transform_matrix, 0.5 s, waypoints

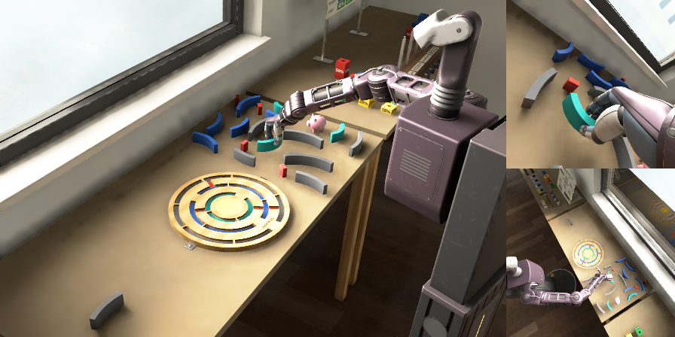R 665 -155 854, 0 0 -100, 99 -12 0, 10, tips 13 28 104, 20 50 105, 5 51 105, -8 34 53, -16 30 49. Base. Camera -414 1048 1847, 57 -59 -56, -70 -71 3
matrix: 0.122 0.992 0.004 0.665 0.992 -0.122 -0.005 -0.155 -0.004 0.005 -1.000 0.854; gripper: 0.010; thumb: 0.013 0.028 0.104; index: 0.020 0.050 0.105; middle: 0.005 0.051 0.105; ring: -0.008 0.034 0.053; little: -0.016 0.030 0.049
base: 0.000 0.000 0.000

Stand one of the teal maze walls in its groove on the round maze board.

matrix: 0.078 0.997 0.002 0.656 0.997 -0.078 -0.003 -0.162 -0.003 0.002 -1.000 0.890; gripper: 0.000; thumb: 0.014 0.042 0.099; index: 0.019 0.044 0.103; middle: 0.005 0.043 0.102; little: -0.015 0.030 0.049
